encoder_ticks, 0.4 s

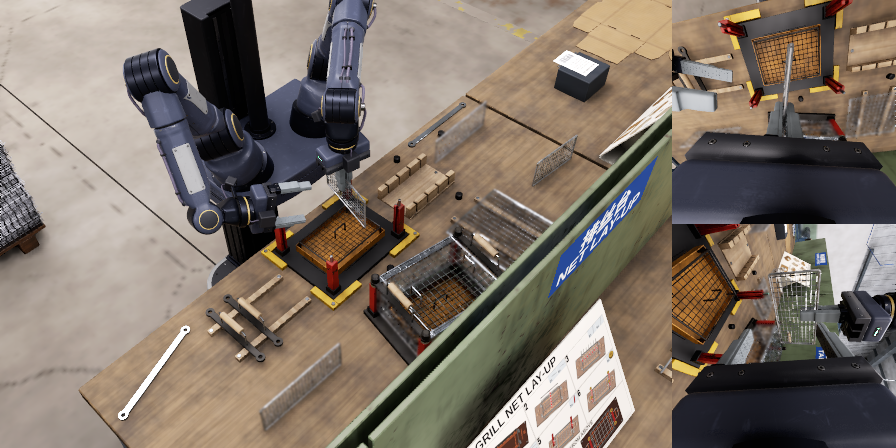R joints 37 13 -3 125 62 76 -57, 376 -209 246, 41 89 -21, 9 19 98, 92. L joints -47 45 0 69 -14 81 36, 422 -121 272, 0 0 -100, 26 97 0, 4. Torso joints 531. Base. Camera 1244 -926 1430, -48 46 -75, 71 70 -4
2466,2194,2016,3465,2754,2907,1403,92,1515,2561,2044,2835,1894,2965,2454,4,531,0,0,2048

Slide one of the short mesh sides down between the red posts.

2436,2120,1998,3423,2707,2760,1565,30,1515,2562,2044,2834,1894,2966,2454,0,531,0,0,2048
